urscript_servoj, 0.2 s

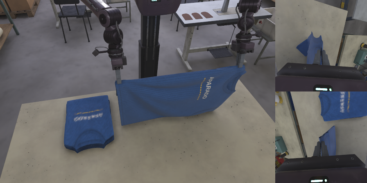R joints 115 56 -124 98 -58 -3 41, 586 -313 381, 38 0 -93, -93 0 -38, 4. L joints 115 56 -124 98 -59 -3 41, 584 310 382, 38 0 -93, 93 0 38, 5. Torso joints 946. Base. Camera 1242 -337 1000, -67 12 -73, 18 98 -1
servoj([2.0041, 0.9733, -2.1623, 1.7033, -1.0152, -0.0456, 0.7137]) # right
rq_move(247) # right
servoj([2.0088, 0.9720, -2.1623, 1.7176, -1.0220, -0.0545, 0.7237]) # left
rq_move(243) # left
set_torso([0.946])
set_base([0.000, 0.000, 0.0000])

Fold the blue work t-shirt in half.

servoj([1.9289, 0.9692, -2.1095, 1.6658, -0.9915, -0.0842, 0.6842]) # right
rq_move(249) # right
servoj([1.9314, 0.9683, -2.1083, 1.6766, -0.9960, -0.0920, 0.6913]) # left
rq_move(247) # left
set_torso([0.945])
set_base([0.000, 0.000, 0.0002])
